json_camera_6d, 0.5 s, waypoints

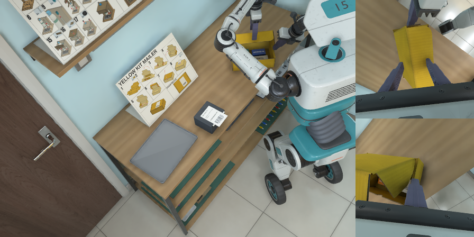R 541 -395 1743, -26 23 94, 97 8 25, 0. L 399 -452 1656, 15 54 83, 0 84 -54, 67. Base. Camera 1400, -15 -54 -83
{"right": {"position": [0.541, -0.395, 1.743], "rotation": [0.014, -0.970, 0.241, 0.966, 0.075, 0.248], "gripper": 0.000}, "left": {"position": [0.399, -0.452, 1.656], "rotation": [0.989, -0.082, -0.124, 0.001, 0.840, -0.543], "gripper": 0.067}, "base": [0.000, 0.000, 0.000]}

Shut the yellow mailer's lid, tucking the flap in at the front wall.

{"right": {"position": [0.542, -0.392, 1.750], "rotation": [0.013, -0.971, 0.240, 0.970, 0.071, 0.234], "gripper": 0.000}, "left": {"position": [0.399, -0.434, 1.666], "rotation": [0.988, -0.090, -0.125, 0.008, 0.841, -0.542], "gripper": 0.067}, "base": [0.000, 0.000, 0.000]}
